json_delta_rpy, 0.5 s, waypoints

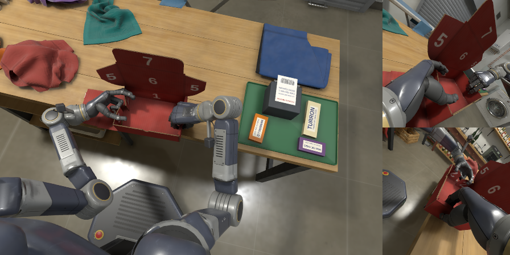R 431 -135 829, 2 10 -100, -7 99 9, 5, tips 17 33 125, 23 54 124, 6 54 124, -10 44 56, -22 42 51. L 440 60 857, -3 -98 -17, -100 5 -7, 68, tips 22 -8 125, 24 -90 126, 10 -91 125, -10 -40 65, -21 -39 59. Base. Camera 165 -201 1610, 33 3 -95, 23 -97 5

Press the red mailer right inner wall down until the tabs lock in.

{"right": {"position": {"x": 1.0, "y": -2.4, "z": -0.1}, "rotation": {"roll": 1.4, "pitch": 1.5, "yaw": -0.4}, "grip": 0.00, "thumb": {"thumb_x": -0.5, "thumb_y": 17.7, "thumb_z": -6.0}, "index": {"index_x": -0.5, "index_y": -2.4, "index_z": -0.8}, "middle": {"middle_x": -0.2, "middle_y": -3.5, "middle_z": -1.7}, "ring": {"ring_x": 0.2, "ring_y": -1.7, "ring_z": 0.3}, "little": {"little_x": 0.3, "little_y": 0.1, "little_z": 0.1}}, "left": {"position": {"x": 2.6, "y": -0.1, "z": -2.6}, "rotation": {"roll": -0.3, "pitch": 0.5, "yaw": 0.0}, "grip": 0.73, "thumb": {"thumb_x": -6.5, "thumb_y": 3.2, "thumb_z": -0.1}, "index": {"index_x": -0.1, "index_y": 0.6, "index_z": -0.3}, "middle": {"middle_x": -3.6, "middle_y": 1.0, "middle_z": 0.5}, "ring": {"ring_x": -0.1, "ring_y": 0.0, "ring_z": 0.0}, "little": {"little_x": 0.4, "little_y": 0.0, "little_z": -0.3}}}
